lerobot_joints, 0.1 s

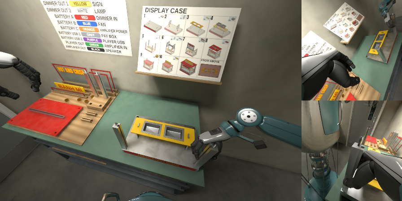R joints 42 69 -60 114 113 -65 -39, 272 -219 168, -46 12 -88, 23 97 2, 36, tips 15 21 124, 21 72 125, 4 72 125. L joints 93 89 -56 116 112 -83 -8, 358 362 450, 0 0 -100, -76 65 0, 30, tips 15 -25 124, 21 -69 126, 4 -69 125. Torso joints 406. Base. Head 0 45. Camera 120 0 646, 71 0 -70, 0 -100 0
{"right_j1.pos": 41.8, "right_j2.pos": 68.9, "right_j3.pos": -60.2, "right_j4.pos": 114.5, "right_j5.pos": 113.1, "right_j6.pos": -65.4, "right_j7.pos": -39.2, "right_grip.pos": 37, "right_thumb_x.pos": 15.3, "right_thumb_y.pos": 21.1, "right_thumb_z.pos": 124.1, "right_index_x.pos": 21.3, "right_index_y.pos": 72.2, "right_index_z.pos": 125.4, "right_middle_x.pos": 3.6, "right_middle_y.pos": 72.0, "right_middle_z.pos": 125.4, "left_j1.pos": 92.6, "left_j2.pos": 89.3, "left_j3.pos": -56.2, "left_j4.pos": 116.3, "left_j5.pos": 111.7, "left_j6.pos": -82.5, "left_j7.pos": -7.9, "left_grip.pos": 31, "left_thumb_x.pos": 15.1, "left_thumb_y.pos": -24.6, "left_thumb_z.pos": 124.1, "left_index_x.pos": 21.2, "left_index_y.pos": -69.2, "left_index_z.pos": 125.7, "left_middle_x.pos": 3.8, "left_middle_y.pos": -69.1, "left_middle_z.pos": 124.9, "t1.pos": 406.3, "forward.pos": 0.0, "left.pos": 0.0, "turn_left.pos": 0.0, "pan.pos": 0.1, "tilt.pos": 44.7}

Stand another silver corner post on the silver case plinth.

{"right_j1.pos": 47.3, "right_j2.pos": 69.3, "right_j3.pos": -59.4, "right_j4.pos": 113.9, "right_j5.pos": 116.1, "right_j6.pos": -69.2, "right_j7.pos": -38.0, "right_grip.pos": 42, "right_thumb_x.pos": 15.3, "right_thumb_y.pos": 18.1, "right_thumb_z.pos": 124.1, "right_index_x.pos": 21.3, "right_index_y.pos": 75.6, "right_index_z.pos": 125.4, "right_middle_x.pos": 3.6, "right_middle_y.pos": 75.5, "right_middle_z.pos": 125.4, "left_j1.pos": 92.6, "left_j2.pos": 89.3, "left_j3.pos": -56.2, "left_j4.pos": 116.3, "left_j5.pos": 111.7, "left_j6.pos": -82.5, "left_j7.pos": -7.9, "left_grip.pos": 31, "left_thumb_x.pos": 14.9, "left_thumb_y.pos": -24.5, "left_thumb_z.pos": 124.5, "left_index_x.pos": 21.3, "left_index_y.pos": -69.5, "left_index_z.pos": 125.2, "left_middle_x.pos": 4.3, "left_middle_y.pos": -69.2, "left_middle_z.pos": 124.7, "t1.pos": 406.5, "forward.pos": 0.0, "left.pos": 0.0, "turn_left.pos": 0.0, "pan.pos": 0.2, "tilt.pos": 44.6}
